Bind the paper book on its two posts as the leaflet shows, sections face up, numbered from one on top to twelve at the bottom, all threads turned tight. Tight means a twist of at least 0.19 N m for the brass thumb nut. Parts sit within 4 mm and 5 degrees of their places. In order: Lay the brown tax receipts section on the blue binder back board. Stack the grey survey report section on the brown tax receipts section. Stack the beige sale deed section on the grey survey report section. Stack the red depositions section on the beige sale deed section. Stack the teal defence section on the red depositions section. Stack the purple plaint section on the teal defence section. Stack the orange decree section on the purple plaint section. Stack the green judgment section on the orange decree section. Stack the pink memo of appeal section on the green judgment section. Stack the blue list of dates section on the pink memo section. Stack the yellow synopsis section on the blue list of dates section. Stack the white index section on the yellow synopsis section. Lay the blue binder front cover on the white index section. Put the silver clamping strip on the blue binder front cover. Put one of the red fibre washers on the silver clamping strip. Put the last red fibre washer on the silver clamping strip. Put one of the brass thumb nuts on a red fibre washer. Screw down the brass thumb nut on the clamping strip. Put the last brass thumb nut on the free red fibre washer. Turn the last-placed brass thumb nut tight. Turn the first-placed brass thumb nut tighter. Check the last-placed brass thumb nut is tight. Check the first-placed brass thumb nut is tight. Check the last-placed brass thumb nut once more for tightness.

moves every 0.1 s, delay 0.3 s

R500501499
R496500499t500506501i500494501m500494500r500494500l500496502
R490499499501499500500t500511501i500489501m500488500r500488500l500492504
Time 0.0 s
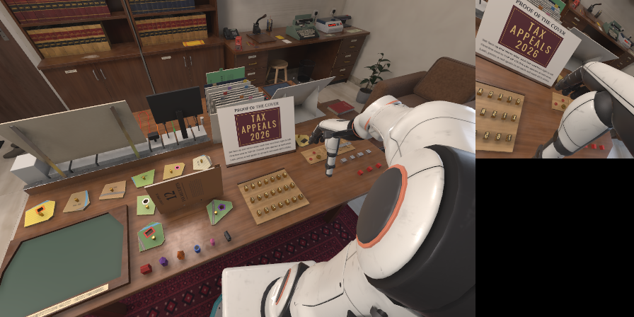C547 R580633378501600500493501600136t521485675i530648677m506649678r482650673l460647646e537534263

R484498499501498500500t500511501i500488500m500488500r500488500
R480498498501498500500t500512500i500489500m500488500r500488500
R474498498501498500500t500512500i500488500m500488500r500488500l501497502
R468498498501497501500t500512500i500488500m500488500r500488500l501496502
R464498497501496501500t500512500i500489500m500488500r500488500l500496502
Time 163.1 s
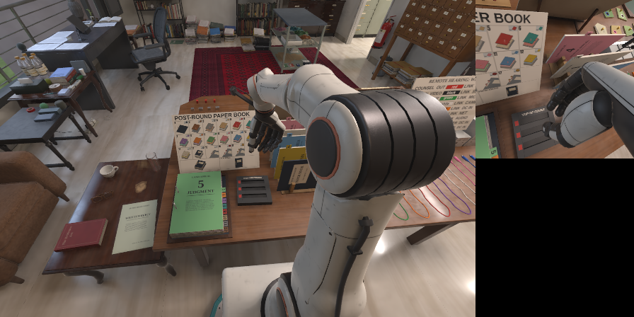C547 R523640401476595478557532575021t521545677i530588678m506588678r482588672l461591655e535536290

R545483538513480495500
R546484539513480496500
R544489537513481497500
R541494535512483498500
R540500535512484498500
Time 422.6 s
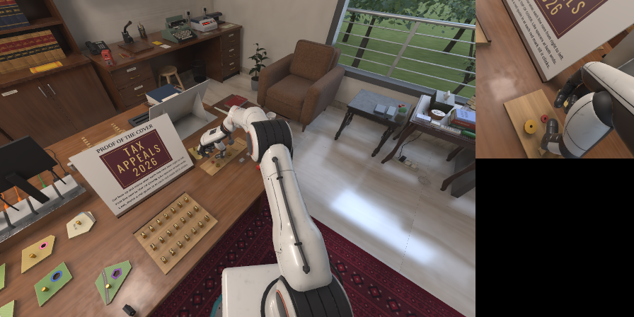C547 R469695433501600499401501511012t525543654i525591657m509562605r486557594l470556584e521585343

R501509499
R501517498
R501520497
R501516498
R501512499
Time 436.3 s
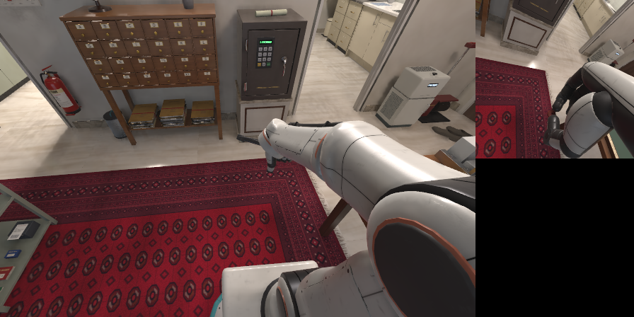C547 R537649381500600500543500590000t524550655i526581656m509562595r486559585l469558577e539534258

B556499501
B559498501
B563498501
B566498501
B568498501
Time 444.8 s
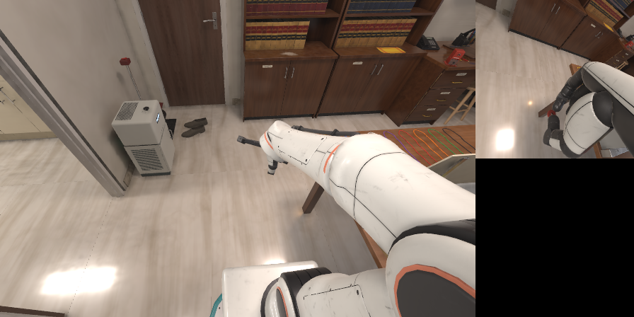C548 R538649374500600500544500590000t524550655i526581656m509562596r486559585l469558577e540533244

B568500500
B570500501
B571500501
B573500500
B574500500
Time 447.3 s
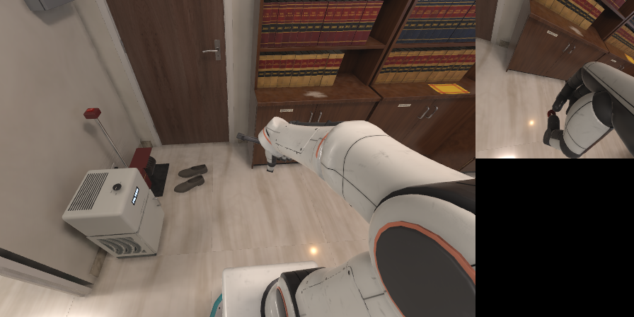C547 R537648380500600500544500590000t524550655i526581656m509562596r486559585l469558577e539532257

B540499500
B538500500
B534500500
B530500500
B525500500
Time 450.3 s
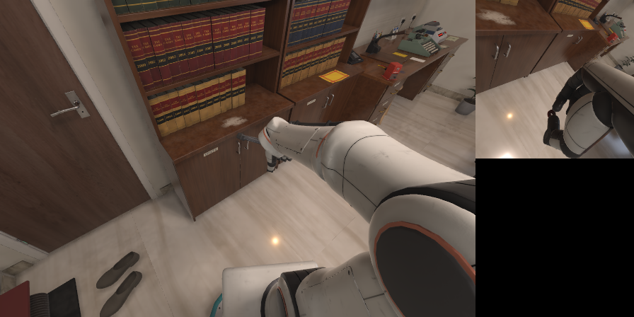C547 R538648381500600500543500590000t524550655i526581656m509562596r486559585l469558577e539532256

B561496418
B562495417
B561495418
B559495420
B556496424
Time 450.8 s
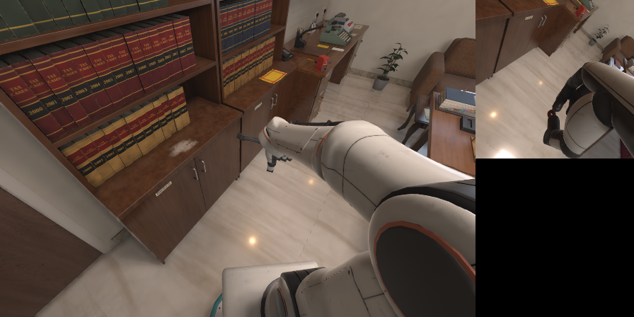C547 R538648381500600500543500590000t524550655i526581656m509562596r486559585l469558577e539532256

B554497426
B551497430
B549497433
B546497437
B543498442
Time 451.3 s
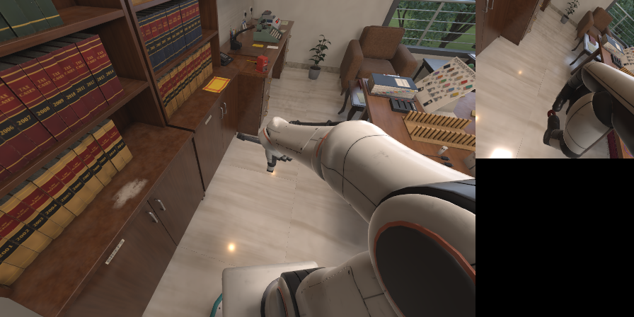C547 R538648380499600500543500590000t524550655i526581656m509562596r486559585l469558577e539532257

B538498449
B534498455
B530499460
B525500466
B520500472
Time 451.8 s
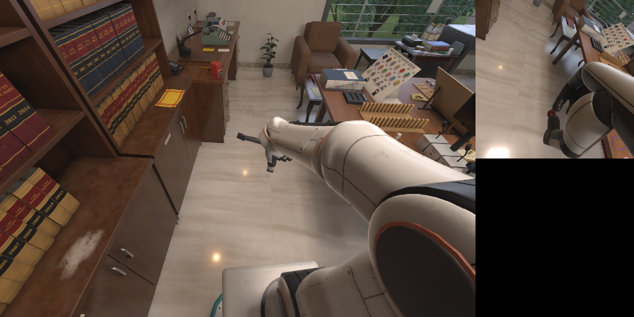C547 R538649380499600500544500590000t524550655i526581656m509562596r486559585l469558577e539532258

B515499479
B510499487
B505500493
hold
hold
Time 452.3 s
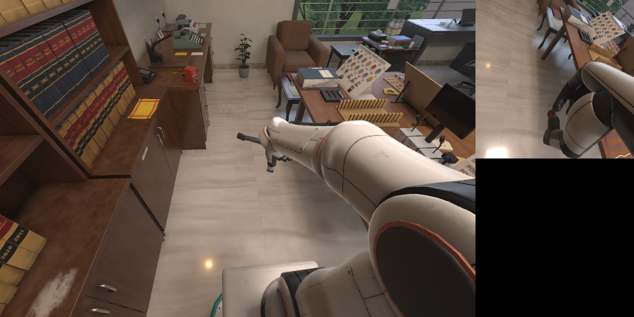C547 R537649380499600500543500590000t524550655i526581656m509562596r486559585l469558577e539532259

hold
hold
hold
B503500500
B508500500
B515500500
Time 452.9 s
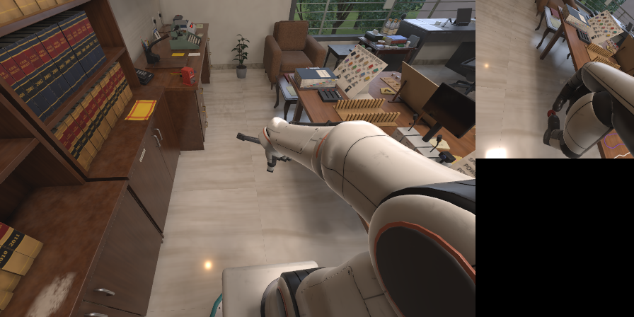C547 R537648381500600500544500590000t524550655i526581656m509562596r486559585l469558577e539532260

B520500500
B525500499
B530500499
B536500499
B540499500
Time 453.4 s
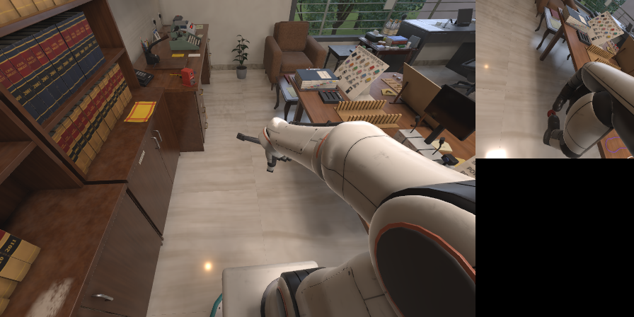C547 R537648381500600500544500590000t524550655i526581656m509562596r486559585l469558577e539532260

B545499500
B549500499
B553500499
B557500499
B560499499
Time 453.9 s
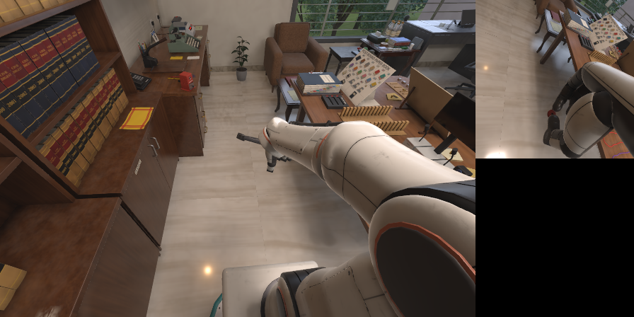C547 R537648381500600500544500590000t524550655i526581656m509562596r486559585l469558577e539532260

B563499499
B566500499
B568500499
B570499499
B572499499
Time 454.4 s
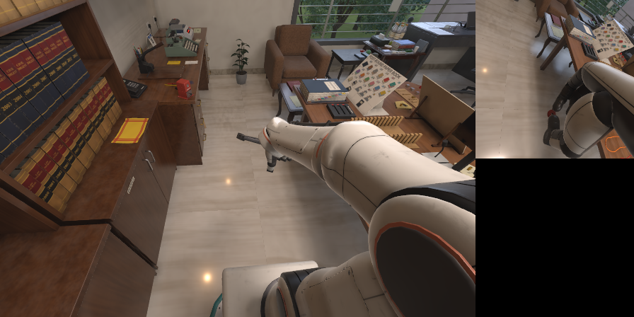C547 R537648381500600500544500590000t524550655i526581656m509562596r486559585l469558577e539532260

B573500499
B573500499
B573499499
B573499499
B572499498
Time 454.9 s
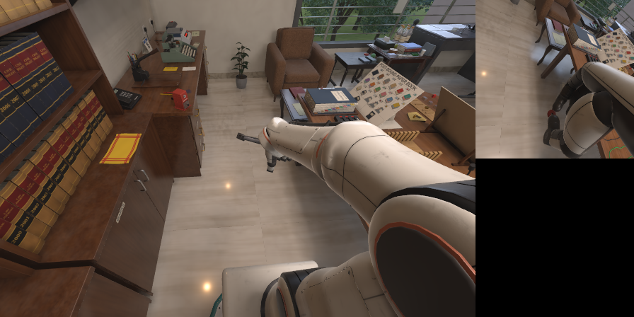C547 R537648381500600500543500590000t524550655i526581656m509562596r486559585l469558577e539532259

B572500498
B569500499
B567500499
B566499499
B561499499
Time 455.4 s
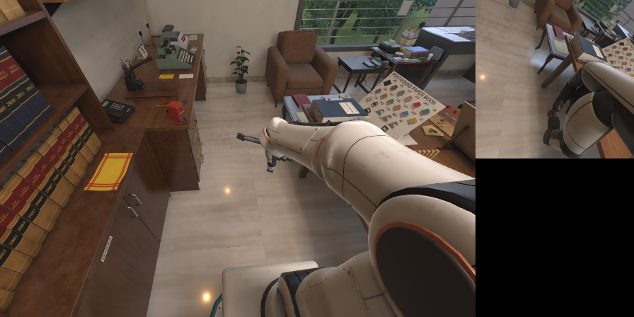C547 R537648380500600500544500590000t524550655i526581656m509562596r486559585l469558577e539532259

B559500499
B555500499
B553500499
B548499500
B544500500
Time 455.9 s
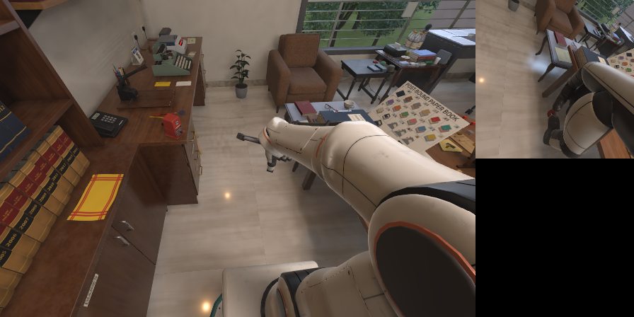C547 R537649380500600500543500590000t524550655i526581656m509562596r486559585l469558577e539532259

B538500499
B533500499
B529499500
B524500500
B518500500
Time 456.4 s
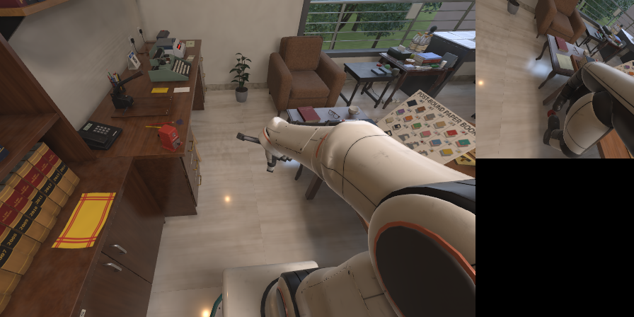C547 R537649380500600500543500590000t524550655i526581656m509562596r486559585l469558577e539532259

B512500500
B507500500
B503500498
B503502494
B506505488
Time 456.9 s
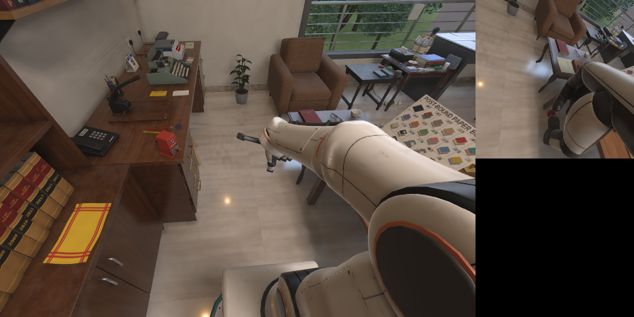C547 R537649380500600500544500590000t524550655i526581656m509562596r486559585l469558577e539532259

B511507481
B516509474
B519511468
B523514462
B526516456
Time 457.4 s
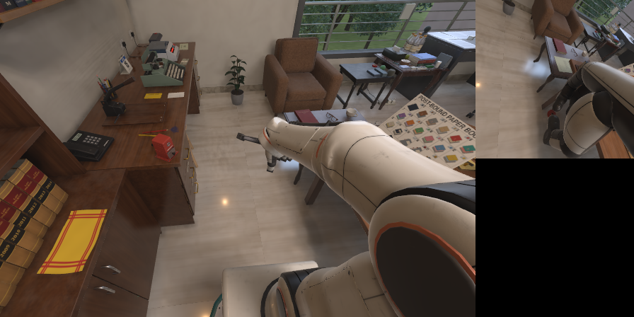C547 R537648381500600500544500590000t524550655i526581656m509562596r486559585l469558577e539532260

B530517450
B534518443
B537520439
B539522435
B541523431
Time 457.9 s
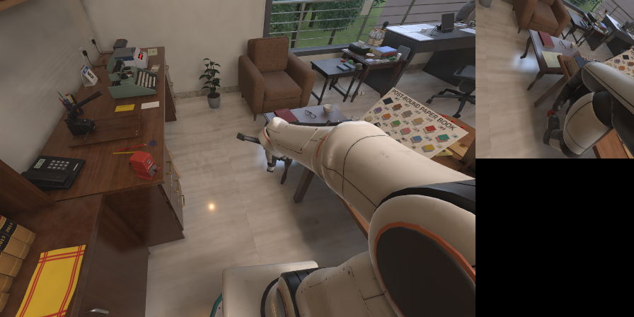C547 R537648381500600500544500590000t524550655i526581656m509562596r486559585l469558577e539532260

B544524427
B546525424
B547525422
B548526420
B550527417
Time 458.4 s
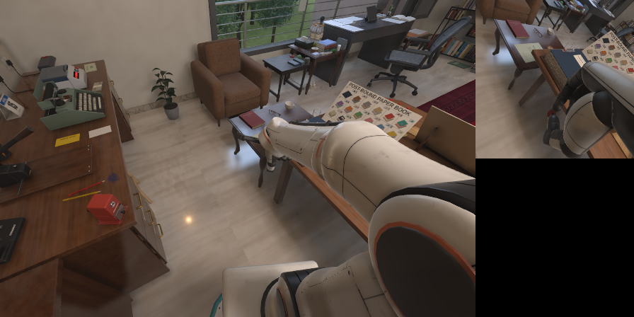C547 R537648381500600500544500590000t524550655i526581656m509562596r486559585l469558577e539532260

B550526418
B552527415
B551527416
B550527418
B549526420
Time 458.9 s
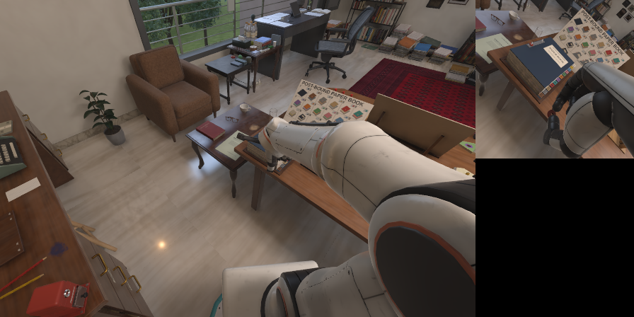C547 R538648381500600500544500590000t524550655i526581656m509562596r486559585l469558577e539532260

B548525420
B546525422
B544524426
B542523430
B540522434
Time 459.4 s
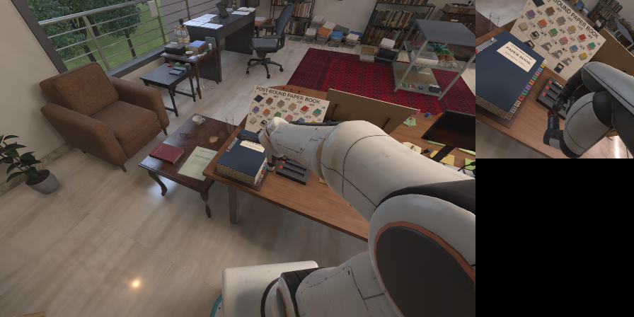C547 R538648381500600500544500590000t524550655i526581656m509562596r486559585l469558577e539532260

B537521438
B535519442
B532518447
B528516453
B524514459
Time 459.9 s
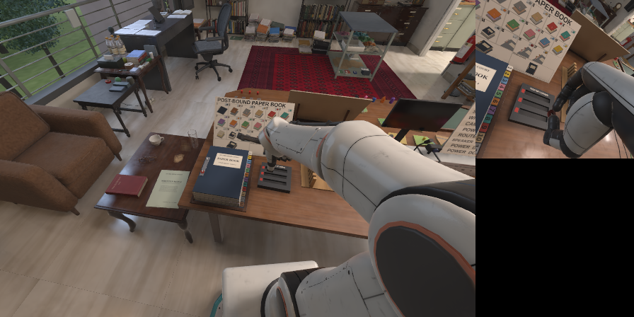C547 R538648380499600500543500590000t524550655i526581656m509562596r486559585l469558577e539532259

B520512466
B517510471
B513508478
B509505485
B505503492
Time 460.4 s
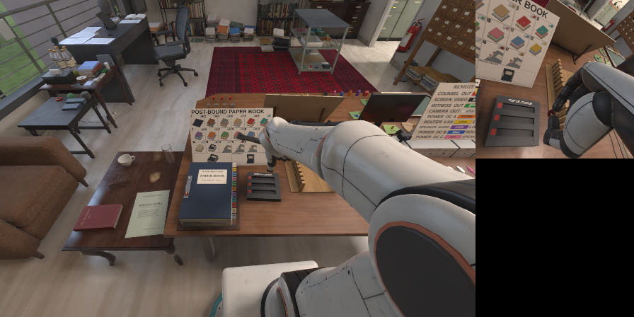C547 R537649380499600500543500590000t524550655i526581656m509562596r486559585l469558577e539532259

hold
hold
hold
hold
R490497499
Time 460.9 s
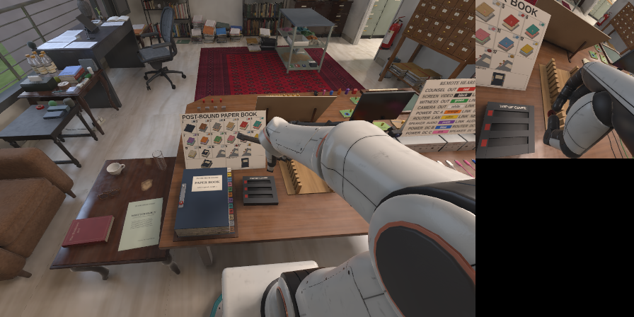C547 R537648380499600500544500590000t524550655i526581656m509562596r486559585l469558577e539532259

R476495497
R458496496500501500500
R444499495500504500500
R438503495499511500500r500500501
R438508496499519501500t500503499i501497498r500501500
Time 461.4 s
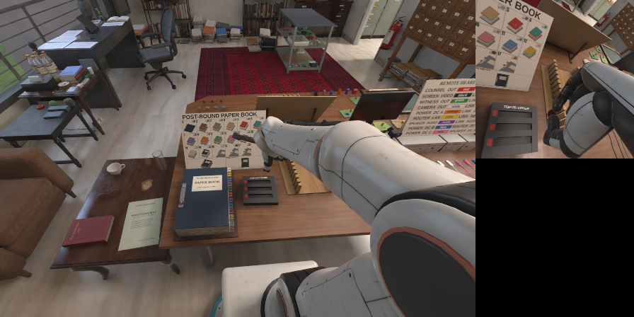C547 R532647380500600500544500590000t524550655i526581656m509562596r486559585l469558577e539532259

R438513497499523501500i501496498m500501499r500501498l500500499
R437517498499524501500t500504499m500501498r500501497l500500498
R438519498498524501500m500501497l500501498
R438520497498525501500r500501498l501501498
R438522497499525501500m500500498
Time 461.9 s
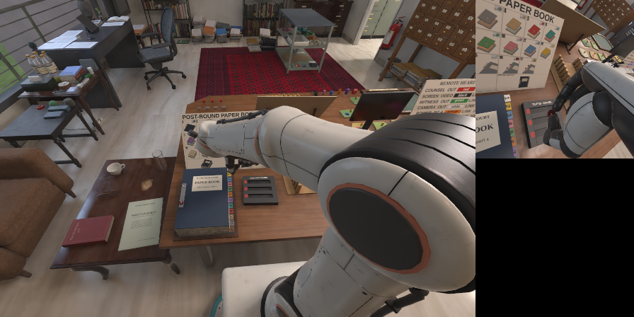C547 R500650378500600502566499575000t524550655i526581656m509562595r486559585l469558577e531533275

R439523497499525501500
R443525498498524502500
R447526498498523502500
R454527498499519502500
R463527498499513502500
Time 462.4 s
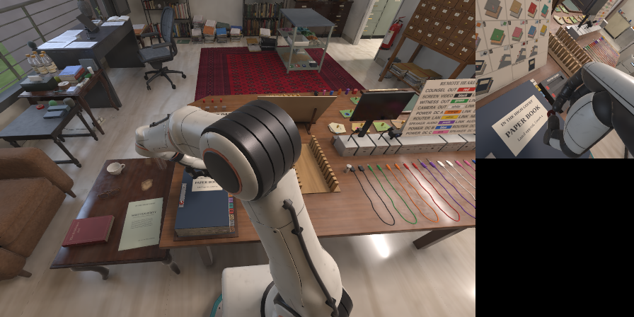C547 R466661377502600502593498536000t524550655i526581656m509563592r486560582l469559574e503546298

R476521499499507502500
R488512499
R497504499500500502500
Ri500497499
R501499500t500503499i500498500m500500501r500500501l500500501
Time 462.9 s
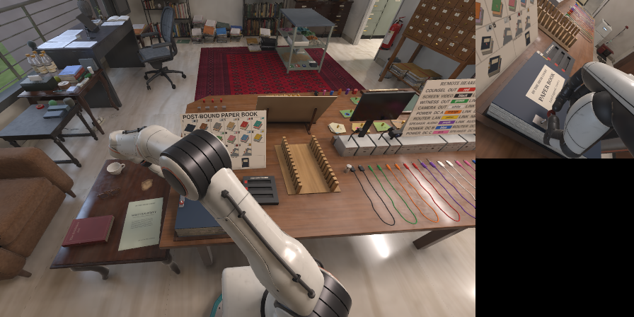C547 R444674376502600500600498506000t524550655i526581656m509563592r486560582l469559574e483567309

Rm500500503r500499502l500499502
Rt501502499m500499504r500499503
Rl501499502
R501498499m500500502
R502497499
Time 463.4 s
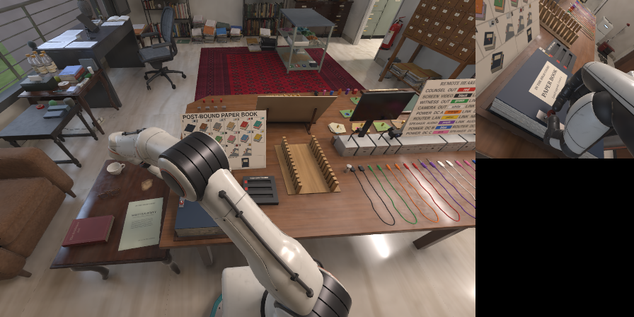C547 R443676376500600500600500506000t524551655i526581657m509563593r486560583l469558575e483568310

R502497499
hold
hold
R501502498
R501506498500501500500
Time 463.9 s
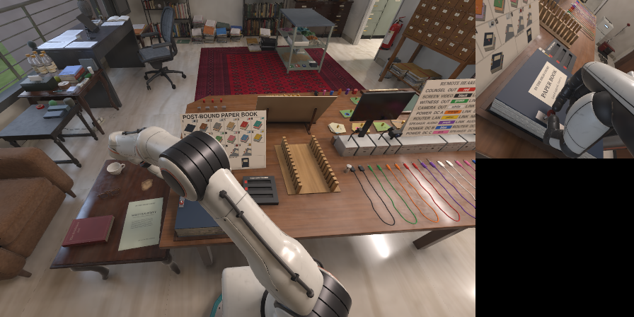C547 R443675376500600500600500506000t524551655i526581657m509562596r486559585l470557577e483568310

R501506498
R501504499
R501504499
R501504499
R501502499
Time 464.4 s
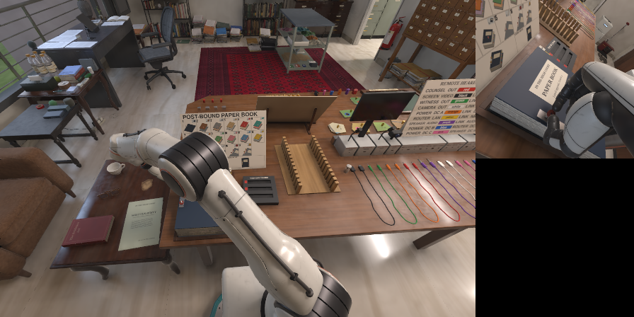C547 R443677376500600500600500506000t524551655i526581657m509562596r486559585l470557577e483568310

hold
hold
R501502499
R501505499
R501506499
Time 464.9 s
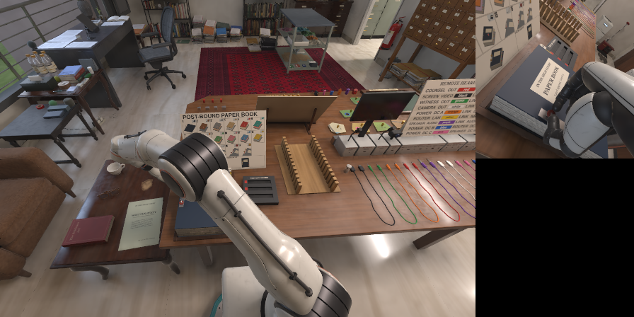C547 R443679376500600500600500505000t525551655i526581657m509562596r486559585l470557577e482569310

R501505499t500501499
Ri500499500
R501500499t500499500i500501500
Rt500498500i500502500
Ri500503500
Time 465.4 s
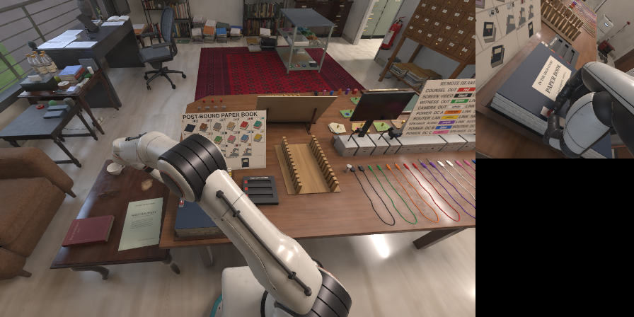C547 R443682376500600500600500506000t525550655i526581657m509562596r486559585l470557577e481570311

Rt500494500i499507500m500500503r500500503l500499502
Rt500496500r500497505l501498504
Rt500497500m500500503r500497505l501498504
Rm500500503r500498504l501499503
Rm500500503r500500503l500500503
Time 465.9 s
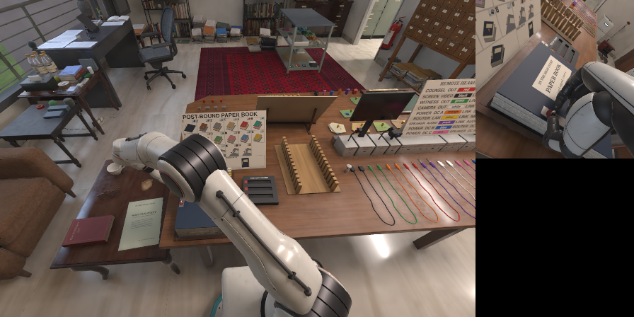C547 R443682376500600500600500506007t524546655i525587657m509562598r486559587l469557579e481570311

R501496499t500499500m499500503
R503481499500499501500m499500503r500501502
R507465499500497501500t500498500i500502500m500500503l500500501
R517453500500491500500
R528452500500486499500t500498500m500500502
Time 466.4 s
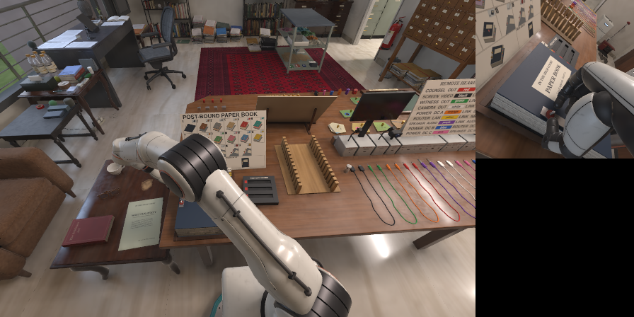C547 R443681375500600500600500506010t524544655i525589657m509562602r486557593l470555584e482570311

R540458500501483499500i500501499
R549469500500483500500t500498500i499501499
R556479501500483499500i499502500
R560486501500483499500t500498500
R560491500501483499500t500498500i500502500
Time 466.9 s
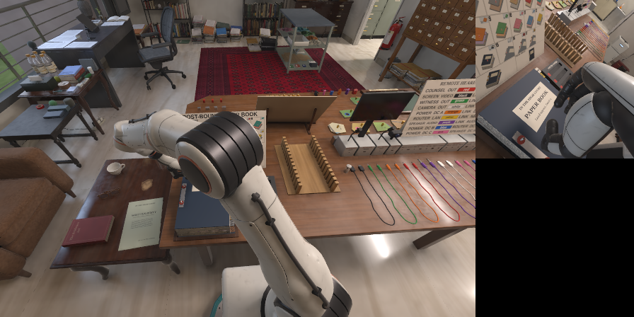C547 R457658376499600500596501528013t524542655i525592656m509562606r486557594l469555584e496552301

R561493501501483499500t500498500i500502500
R561494501501483498500t500498500
R561495501501483498500
R560495500501483499500
R561494501501483499500
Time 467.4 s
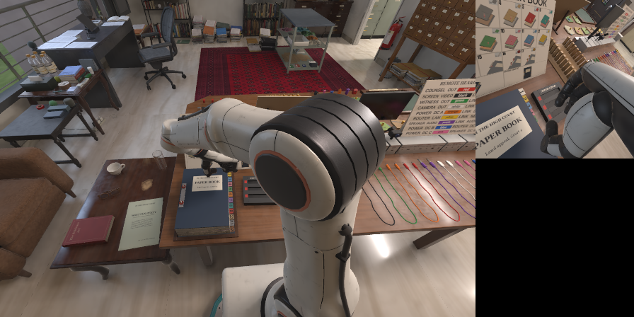C547 R489652377499600500581501559018t524539655i524595657m509562606r486557594l469555584e520536286

R561494502501483499500
R559494502501484499500
R550494502501486499500
R540493503501489498500
R527494504501493498500
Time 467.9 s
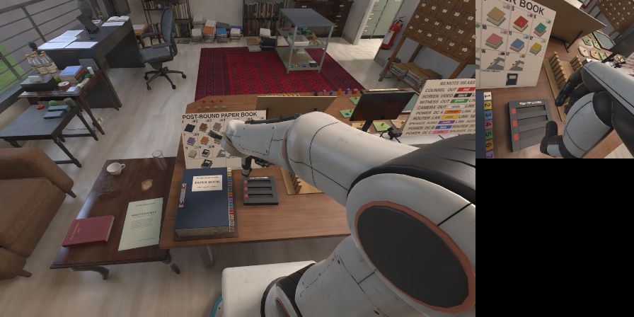C547 R521650378499600499557502582019t524538655i524595657m509562606r486557594l469555584e537532267

R515497503501497499500
R507498501501499499500
hold
hold
hold
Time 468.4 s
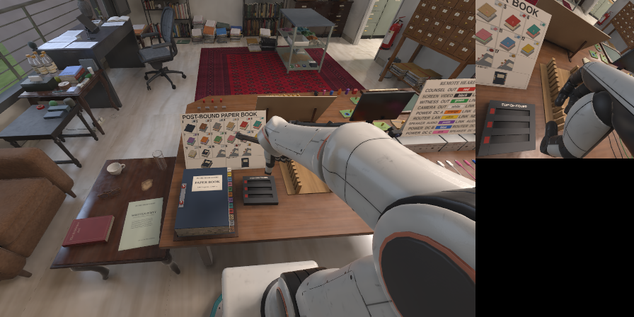C547 R537648379499600500544501590019t524538655i524595657m509562606r486557594l469555584e539532258

hold
R500500500
R499501500
hold
hold
